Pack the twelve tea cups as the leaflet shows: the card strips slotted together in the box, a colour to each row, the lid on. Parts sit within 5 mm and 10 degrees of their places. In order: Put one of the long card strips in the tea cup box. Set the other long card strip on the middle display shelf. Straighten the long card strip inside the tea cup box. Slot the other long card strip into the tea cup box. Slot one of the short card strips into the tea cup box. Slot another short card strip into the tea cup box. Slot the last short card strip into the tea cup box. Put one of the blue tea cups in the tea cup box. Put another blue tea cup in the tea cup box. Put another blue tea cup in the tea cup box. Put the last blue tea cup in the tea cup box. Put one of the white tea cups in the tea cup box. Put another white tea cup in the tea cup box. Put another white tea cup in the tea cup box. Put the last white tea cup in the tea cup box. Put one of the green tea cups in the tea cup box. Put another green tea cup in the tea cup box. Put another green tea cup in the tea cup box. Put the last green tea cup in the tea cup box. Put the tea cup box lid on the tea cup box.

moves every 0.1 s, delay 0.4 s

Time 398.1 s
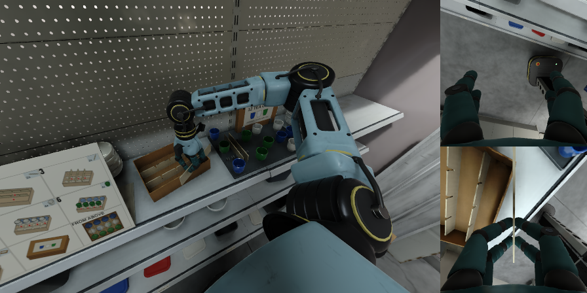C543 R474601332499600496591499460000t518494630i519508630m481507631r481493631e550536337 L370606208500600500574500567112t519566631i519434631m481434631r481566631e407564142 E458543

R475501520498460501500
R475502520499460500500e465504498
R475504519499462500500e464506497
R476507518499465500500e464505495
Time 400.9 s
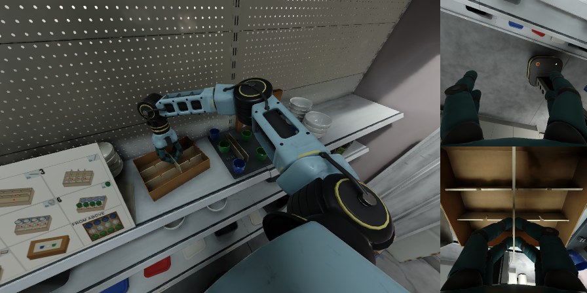C543 R451612350506600493577499564000t518494630i519508630m481507631r481494630e521545336 L370606208500600500574500567112t519566631i519434631m481434631r481566631e407564142 E458543

R502518499502500502500
R501523499
R502526499
R502524499
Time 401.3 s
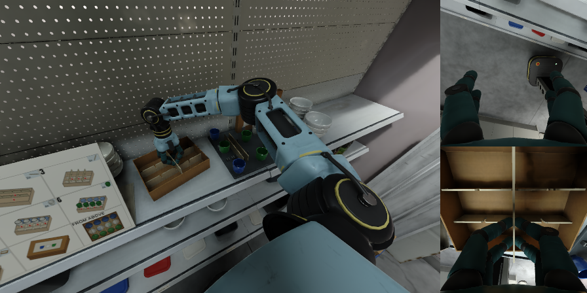C543 R451614349502600498577499564000t518494630i519508630m481507631r481494630e524545337 L370606208500600500574500567112t519566631i519434631m481434631r481566631e407564142 E458543

R502519500
hold
R501505500
hold
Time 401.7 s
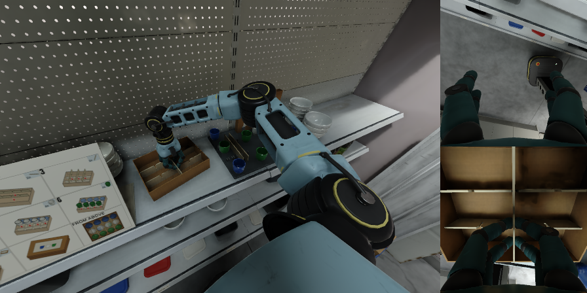C543 R451622349500600500577499564000t518494630i519508630m481507631r481494630e525548337 L370606208500600500574500567112t519566631i519434631m481434631r481566631e407564142 E458543

hold
Rt500507497i500490495m500489495r500512494
Rt500502499i500496498m500496498r500504498
Rt500499500i500501500m500501500r500499500
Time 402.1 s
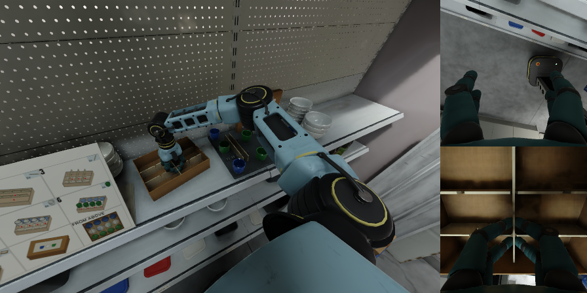C543 R451626349500600500577499564000t518494630i519508630m481507631r481494630e524550337 L370606208500600500574500567112t519566631i519434631m481434631r481566631e407564142 E458543

Rt500497500i500503500m500503500r500497500
Rt500495500i500505500m500505500r500495500
Rt500493500i500506500m500506500r500493500
Rt500495500i500503500m500504500r500495500
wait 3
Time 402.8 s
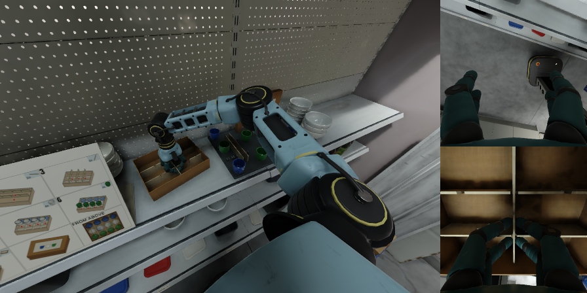C543 R451627349500600500577500564004t518490631i519511630m481511631r481490631e524550338 L370606208500600500574500567112t519566631i519434631m481434631r481566631e407564142 E458543

R502498500
R502488500
R503476500
R506461503500501501500
R513452507499503501500
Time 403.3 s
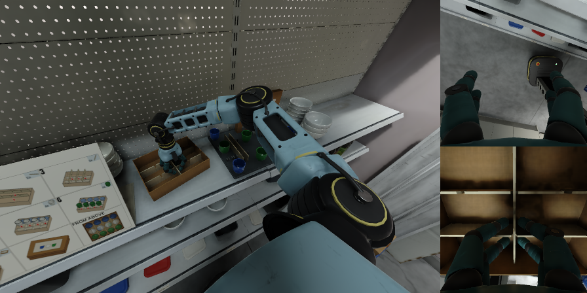C543 R451627349500600500577500564013t518485631i519514631m481515631r481486631e524550338 L370606208500600500574500567112t519566631i519434631m481434631r481566631e407564142 E458543

R528455517498504502500e530480502
R542464527498505502500e540487503
R554477536498506502500e548495503
R561488540497506502500e551501501
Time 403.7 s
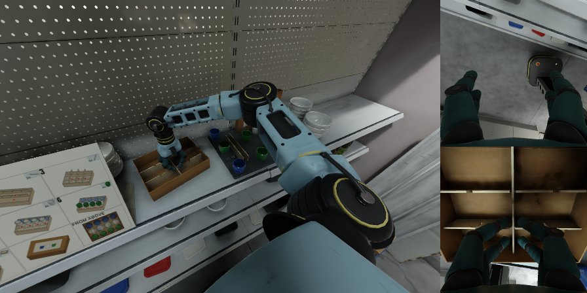C543 R452619349500600500577500564013t518485631i519514631m481515631r481486631e526547338 L370606208500600500574500567112t519566631i519434631m481434631r481566631e407564142 E458543

R564495542497507503500
R564499542498507503500
R564500542498507502500
R564500542498506502500
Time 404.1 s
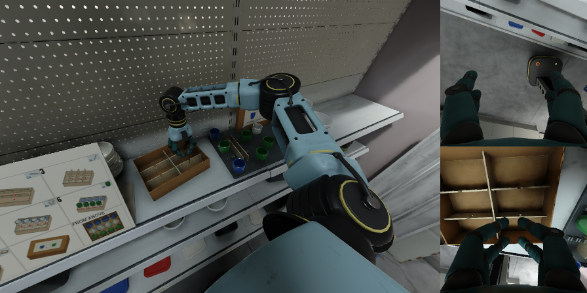C543 R464608358497600499580503559013t518485631i519514631m481515631r481486631e537543339 L370606208500600500574500567112t519566631i519434631m481434631r481566631e407564142 E458543

R564500542498506502500
R564500542498506503500
R564500542499506503500
R563502540499506502500
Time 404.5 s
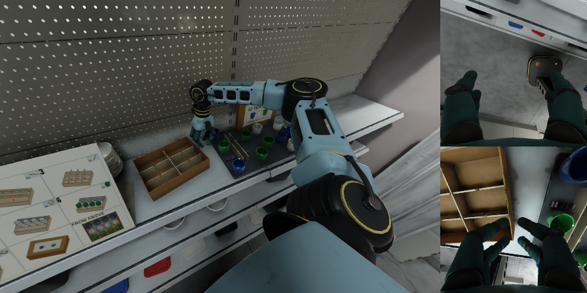C543 R483607371493600496584508553013t518485631i519514631m481515631r481486631e553545338 L370606208500600500574500567112t519566631i519434631m481434631r481566631e407564142 E458543

R557506536499506502500
R548511531499505501500e505504498
R533517521e501502499
R518519512
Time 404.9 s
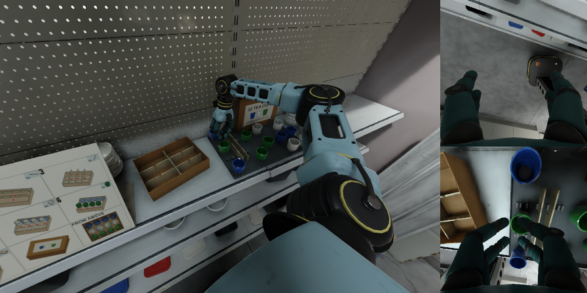C543 R500607383490599494587512548013t518485631i519514631m481515631r481486631e564548335 L370606208500600500574500567112t519566631i519434631m481434631r481566631e407564142 E458543

R508515505
hold
hold
hold
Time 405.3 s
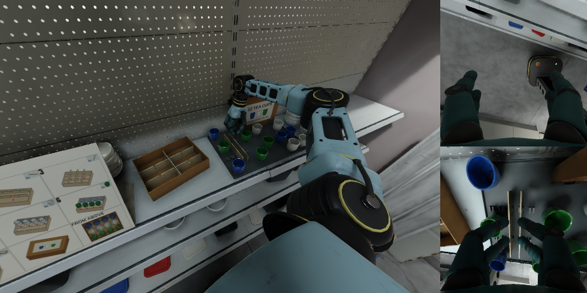C543 R517611394487599493589514543013t518485631i519514631m481515631r481486631e567550334 L370605208500600500574500567112t519566631i519434631m481434631r481566631e407564142 E458543

hold
hold
hold
R500500498
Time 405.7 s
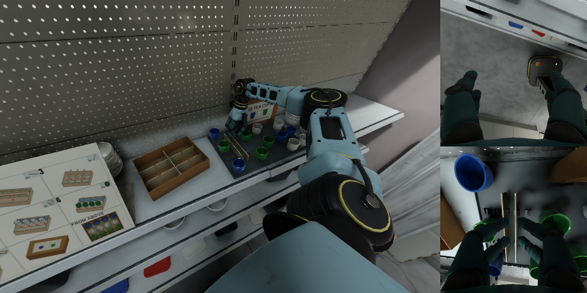C543 R518614395488599494589514543013t518485631i519514631m481515631r481486631e566550335 L370605208500600500574500567112t519566631i519434631m481434631r481566631e407564142 E458543

R499499498
hold
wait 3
R502509498
R502518496
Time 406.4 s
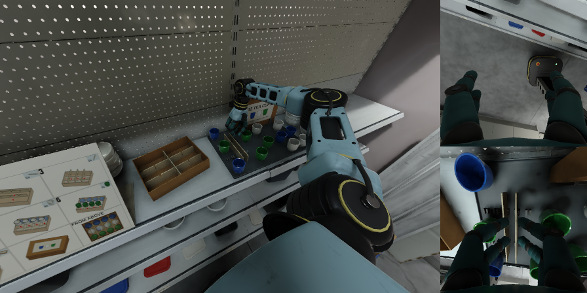C543 R518614395488599494589514543013t518485631i519514631m481515631r481486631e566550335 L370605208500600500574500567112t519566631i519434631m481434631r481566631e407564142 E458543

R503526496
R502528497
R501525498
R501519499501500501500
R501512499
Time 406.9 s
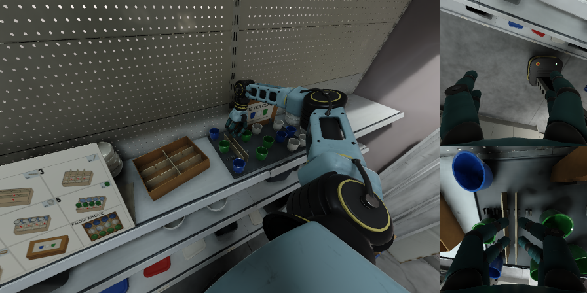C543 R518616395488599494589514543013t518485631i519514631m481515631r481486631e566551335 L370605208500600500574500567112t519566631i519434631m481434631r481566631e407564142 E458543

hold
hold
hold
hold
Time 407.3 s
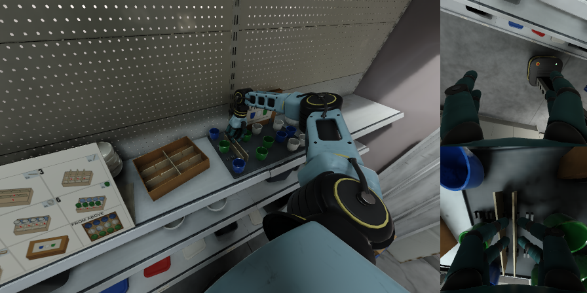C543 R518624394488599494589514543013t518485631i519514631m481515631r481486631e566553335 L370605208500600500574500567112t519566631i519434631m481434631r481566631e407564142 E458543

Rt500504500i500496500m500496500r500504500
hold
Rt500504500m500496500
Rt500504500i500496500m500495500r500504500
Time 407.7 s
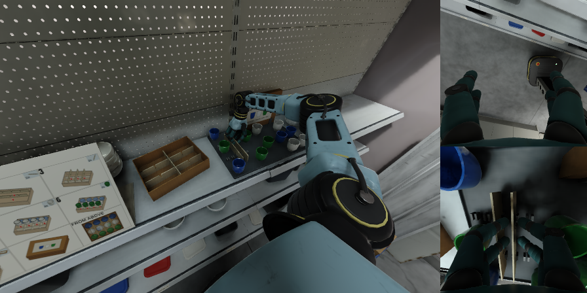C543 R518626394487599494589514543013t518485631i519514631m481515631r481486631e566553335 L370605208500600500574500567112t519566631i519434631m481434631r481566631e407564142 E458543

Rt500504500r500504500
Rt500504500i500496500m500495500r500504500
Rt500499500i500501500m500500501r500504500
Rt500503499i500495498m500494498r500505498
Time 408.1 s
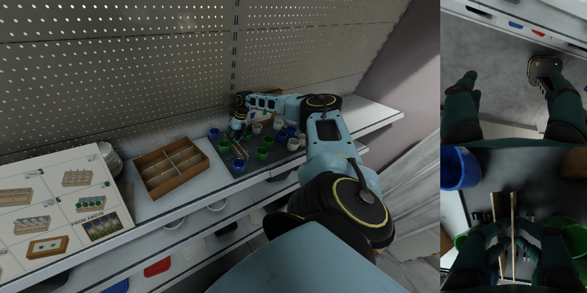C543 R518626394487599494589514543005t518490631i519510631m481511631r481489631e566553335 L370605208500600500574500567112t519566631i519434631m481434631r481566631e407564142 E458543

Rt500507497i500489495m500488494r500510495
Rt500510495i500484492m500483491r500515492
Ri500486493
Rm500485492
R500494499
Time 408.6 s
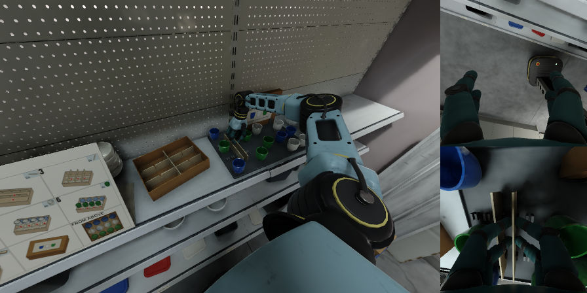C543 R518626394487599494589514543001t518492631i519509631m481509632r481492631e566553335 L370605208500600500574500567112t519566631i519434631m481434631r481566631e407564142 E458543

R501485499
R501472499
R501458499
R495448496500500499500
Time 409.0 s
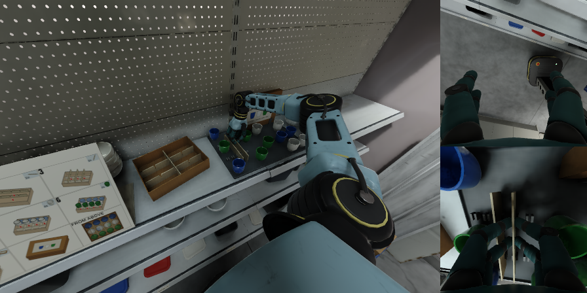C543 R518626394487599494589514543000t518493630i519507630m481507631r481493630e566553335 L370605208500600500574500567112t519566631i519434631m481434631r481566631e407564142 E458543

R484442492499498498500
R469448485499497497500
R452461477499495497500
R440476471499495496500e469484509
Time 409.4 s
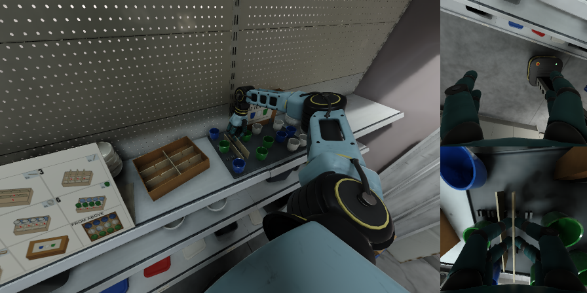C543 R518619394487599495589514543000t518493630i519507630m481507631r481493630e568552334 L370605208500600500574500567112t519566631i519434631m481434631r481566631e407564142 E458543

R434488468499495496500
R432494466499495496500
R432497466500495497500
R431499466500495497500
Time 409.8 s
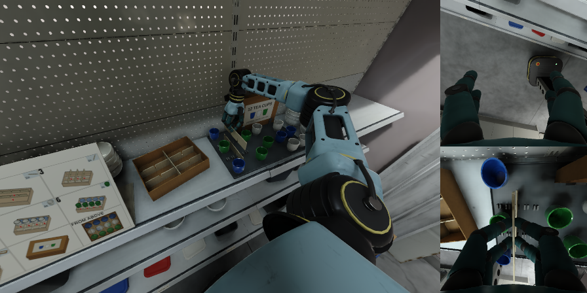C543 R510603391489599494588512545000t518493630i519507630m481507631r481493630e565547335 L370605208500600500574500567112t519566631i519434631m481434631r481566631e406564142 E458543

R431499466500495497500
R430500466500494497500
R430500465500494497500e439495496
R431499465500495498500e436495492
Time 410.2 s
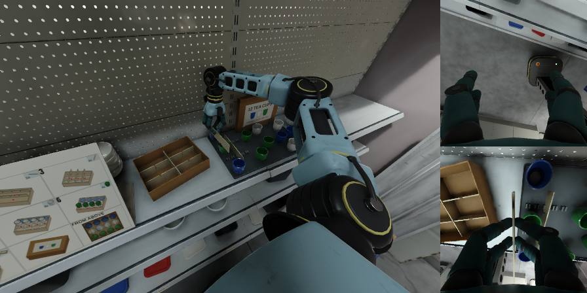C543 R490600381495600493586508550000t518493630i519507630m481507631r481493630e553544338 L370606208500600500574500567112t519566631i519434631m481434631r481566631e407564142 E458543

R431499465500495498500
R432499466500495498500
R432500466500495497500
R435502468500495497500
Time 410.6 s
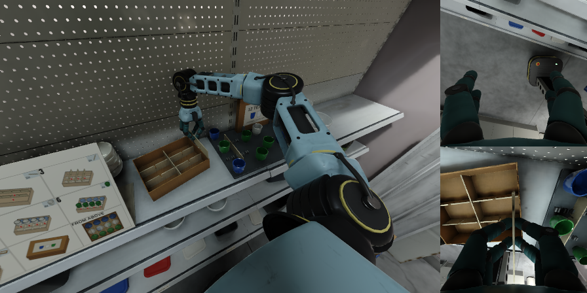C543 R468600370499600493583505555000t518493630i519507630m481507631r481493630e536542338 L370605208500600500574500567112t519566631i519434631m481434631r481566631e407564142 E458543

R441505471500496498500
R454510477501497499500
R471515484501498500500
R486515491
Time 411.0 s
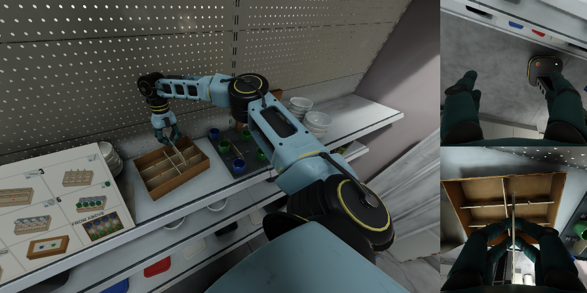C543 R446600360503600492580502559000t518493630i519507630m481507631r481493630e514542333 L370605208500600500574500567112t519566631i519434631m481434631r481566631e407564142 E458543

R496511497
hold
hold
hold
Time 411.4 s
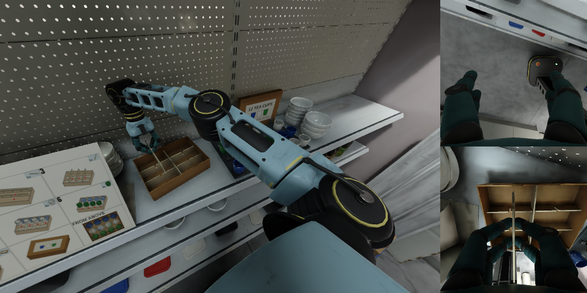C543 R430603352506600492578500562000t518493630i519507630m481507631r481493630e495547321 L370606208500600500574500567112t519566631i519434631m481434631r481566631e408564142 E458543

hold
hold
hold
hold
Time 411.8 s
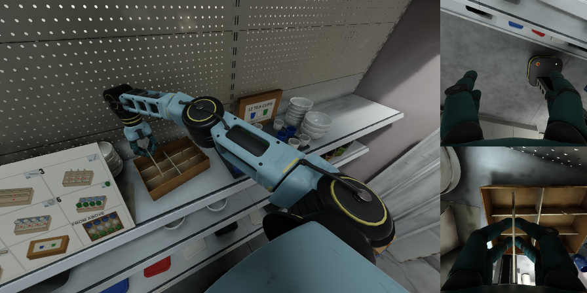C543 R428605351506600493578500563000t518493630i519507630m481507631r481493630e493549319 L370605208500600500574500567112t519566631i519434631m481434631r481566631e407564142 E458543

R505499500
hold
hold
hold
hold
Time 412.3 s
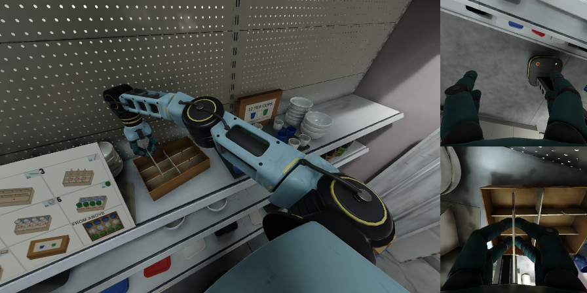C543 R428605352506600493578500563000t518493630i519507630m481507631r481493630e493549320 L370606208500600500574500567112t519566631i519434631m481434631r481566631e407564142 E458543

R503501499
R504506498
R505512497499500501500
R505515498
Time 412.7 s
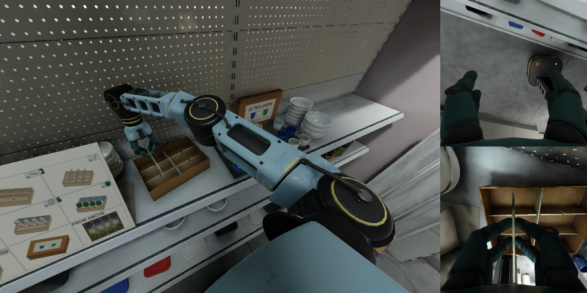C543 R428605352506600493578500563000t518493630i519507630m481507631r481493630e494549320 L370606208500600500574500567112t519566631i519434631m481434631r481566631e407564142 E458543

R504516499
R502514500
R501511501
R499508502
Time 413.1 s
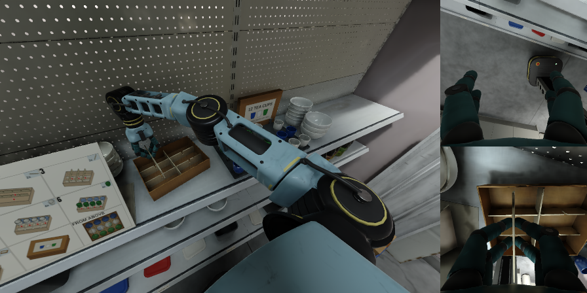C543 R429608351505600493578501563000t518493630i519507630m481507631r481493630e495549322 L370606208500600500574500567112t519566631i519434631m481434631r481566631e407564142 E458543

R499504503
R499503503501500501500
R501502501502500501500
R502503499504500503500
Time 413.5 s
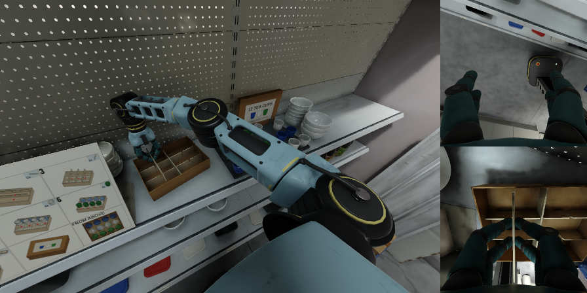C543 R429612351505600492578501563000t518493630i519507630m481507631r481493630e495551322 L370606208500600500574500567112t519566631i519434631m481434631r481566631e407564142 E458543

R504504498505500504500
R505506497505500504500
R505508497505500504500
R504512497
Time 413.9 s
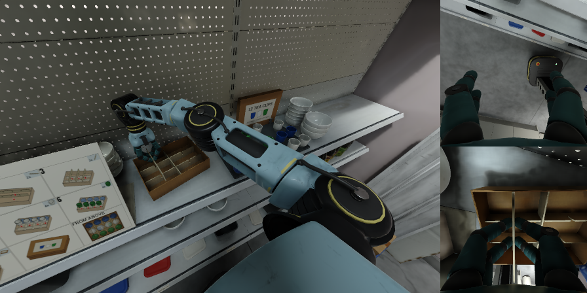C543 R428613352504600493578501563000t518493630i519507630m481507631r481493630e493553320 L370606208500600500574500567112t519566631i519434631m481434631r481566631e408564142 E458543

R503517498502500502500
R502522499
R502526499
R502523500500500501500
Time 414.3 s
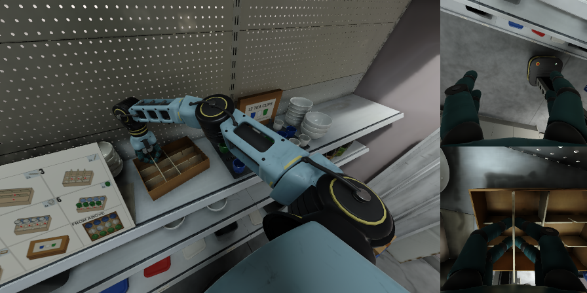C543 R428615352500600499578500563000t518493630i519507630m481507631r481493630e499551325 L370605208500600500574500567112t519566631i519434631m481434631r481566631e407564142 E458543

R502519499
R502511500
hold
hold
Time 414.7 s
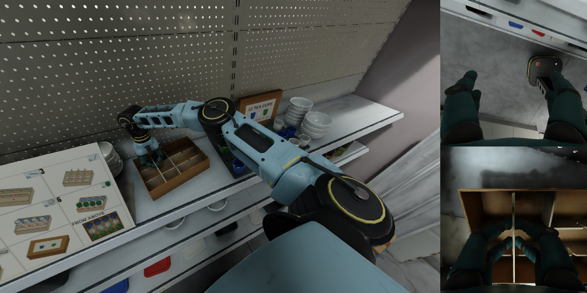C543 R429622352499600500578500563000t518493630i519507630m481507631r481493630e501553327 L370606208500600500574500567112t519566631i519434631m481434631r481566631e407564142 E458543

hold
R502500499
hold
hold
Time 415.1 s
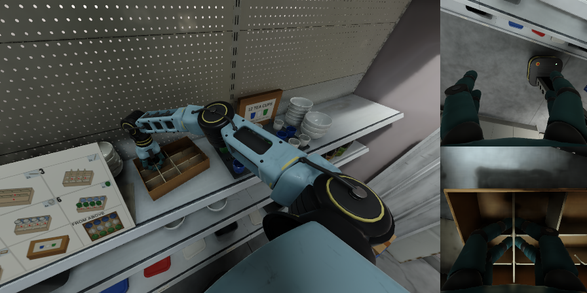C543 R429626352499600500578501563000t518493630i519507630m481507631r481493630e500555326 L370606208500600500574500567112t519566631i519434631m481434631r481566631e407564142 E458543

Rt500506498i500489495m500489495r500510495
Rt500502499i500496498m500496498r500504498
Rt500499500i500501500m500501500r500499500
Rt500497500i500503500m500503500r500497500
Rt500496500i500504500m500504500r500496500
R502500500
Rt500497500i500503500m500504500r500497500
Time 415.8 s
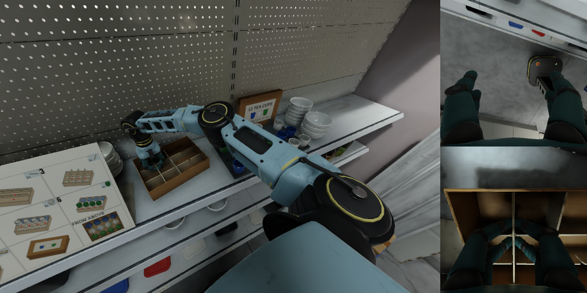C543 R429626352499600500578501563000t518493630i519508630m481508631r481493630e500555326 L370606208500600500574500567112t519566631i519434631m481434631r481566631e407564142 E458543

Rr500497500
Rt500498501i500502501
Rt500498501
R502497500
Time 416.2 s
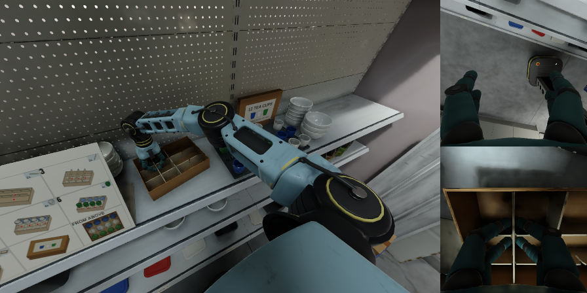C543 R429626351499600500578501563006t518489630i519511630m481511631r481489630e500555326 L370606208500600500574500567112t519566631i519434631m481434631r481566631e407564142 E458543

R502488500i500501500r500499501
R503475500
R508460501500501500500
R517451502500503500500
R534454505500504500500e535469518
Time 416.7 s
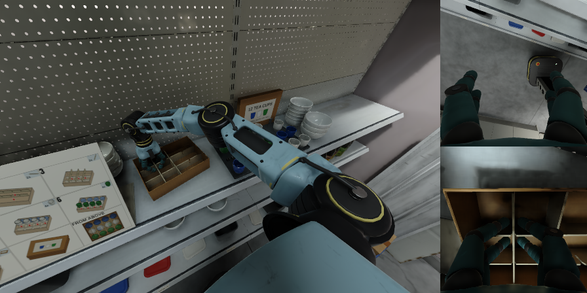C543 R429626352499600500578501563012t518486631i519514631m481514631r481486631e500555326 L370606208500600500574500567112t519566631i519434631m481434631r481566631e407564142 E458543

R552463508500505500500e552471523
R566477511499505499500e563477523
R574488512499505499500e569484520
R577495512499505499500
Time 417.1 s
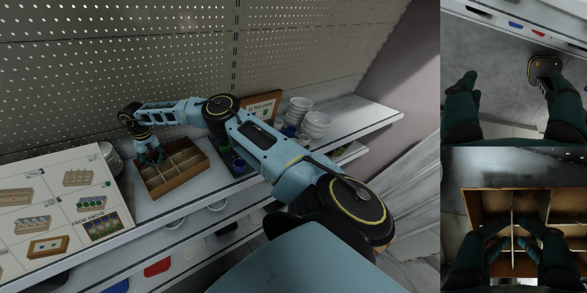C543 R430617352499600500578501562013t518486631i519515631m481514631r481485631e504550328 L370606208500600500574500567112t519566631i519434631m481434631r481566631e408564142 E458543

R578498512499505499500
R578499512499505499500
R578500512499505499500
R579500512499505499500
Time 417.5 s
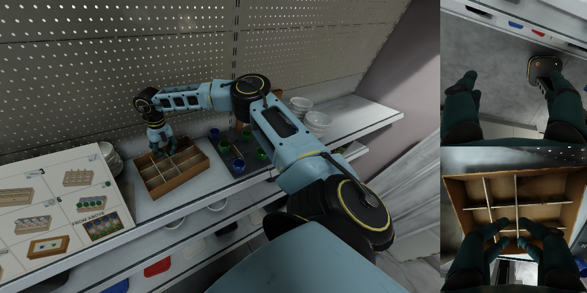C543 R447607355498600501582501558013t518486631i519515631m481514631r481485631e522542336 L370606208500600500574500567112t519566631i519434631m481434631r481566631e407564142 E458543

R578500512499505499500
R578500512499505499500
R578501513499505498500
R577501512499505498500
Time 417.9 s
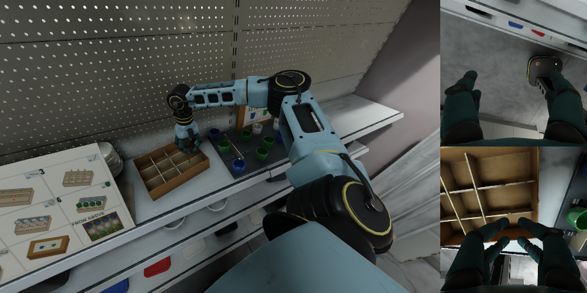C543 R471607359498600501585501553013t518486631i519515631m481514631r481485631e545541338 L370606208500600500574500567112t519566631i519434631m481434631r481566631e407564142 E458543

R576503512499506498500
R569506511
R560511509500504499500
R542517506
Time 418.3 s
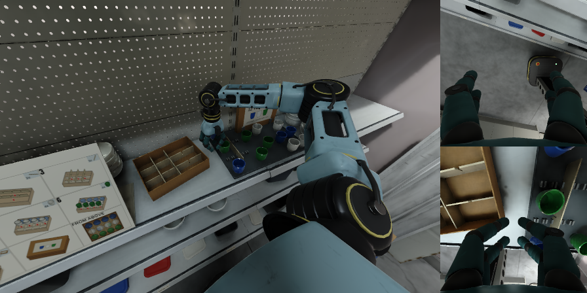C543 R495607364498600501587501549013t518486631i519515631m481514631r481485631e566545334 L370606208500600500574500567112t519566631i519434631m481434631r481566631e407564142 E458543

R525520503
R512516501
hold
hold
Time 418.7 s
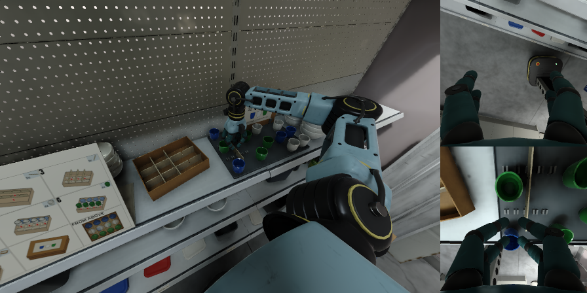C543 R516608368499600500590501544013t518486631i519515631m481514631r481485631e581552326 L370606208500600500574500567112t519566631i519434631m481434631r481566631e407564142 E458543

hold
hold
hold
hold
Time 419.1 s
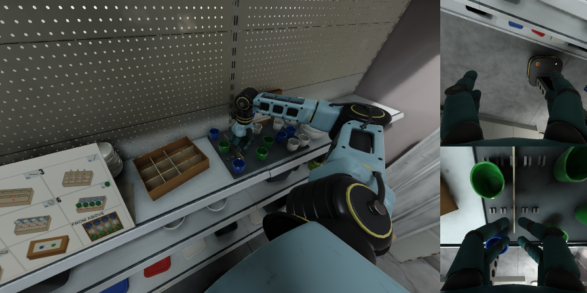C543 R522614369500600500590500543013t518486631i519515631m481514631r481485631e585554324 L370606208500600500574500567112t519566631i519434631m481434631r481566631e407564142 E458543

R499500499
R498500499
hold
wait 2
R501509499
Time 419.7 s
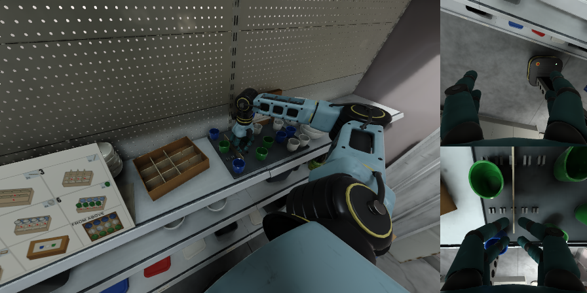C543 R523614369500600500590500543013t518486631i519515631m481514631r481485631e585554324 L370606208500600500574500567112t519566631i519434631m481434631r481566631e407564142 E458543

R501518499499501500500
R501526500
R501528500
R501525500
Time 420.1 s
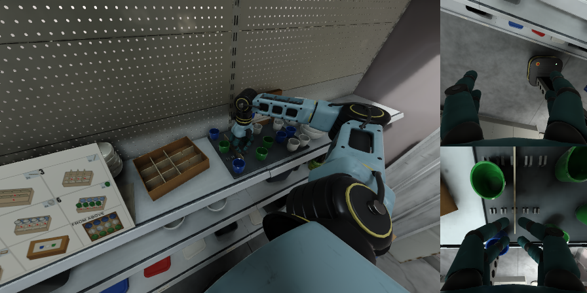C543 R522614369500600500590500543013t518486631i519515631m481514631r481485631e585554324 L370606208500600500574500567112t519566631i519434631m481434631r481566631e407564142 E458543

R501519499
R501511499
hold
hold
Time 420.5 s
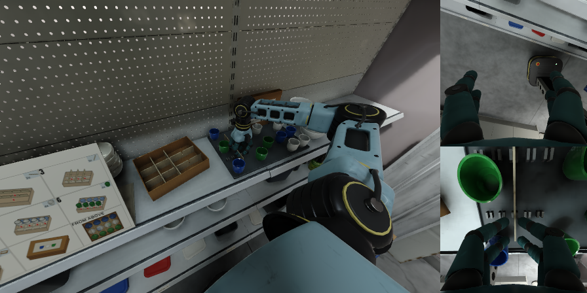C543 R522622369500600499591500542013t518486631i519515631m481514631r481485631e584555325 L370606208500600500574500567112t519566631i519434631m481434631r481566631e407564142 E458543

hold
hold
Rt500505500i500495500m500495500r500506500
hold
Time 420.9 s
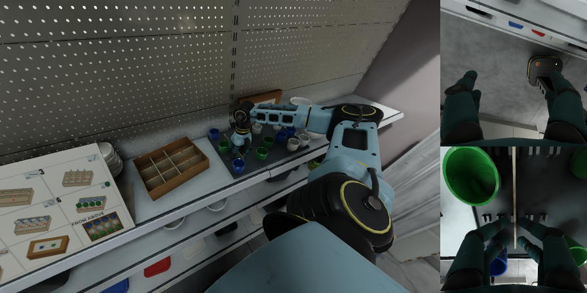C543 R522626369500600499591500542013t518486631i519515631m481514631r481485631e583555325 L370606208500600500574500567112t519566631i519434631m481434631r481566631e407564142 E458543

Rt500505500i500495500m500495500r500506500
Rt500505500i500495500m500495500r500506500
Rt500505500i500495500m500495500r500505500
Rt500501500i500497500m500500499r500501500
Rt500504498i500494497m500493497r500507496
Rt500508496i500488494m500487494r500513493
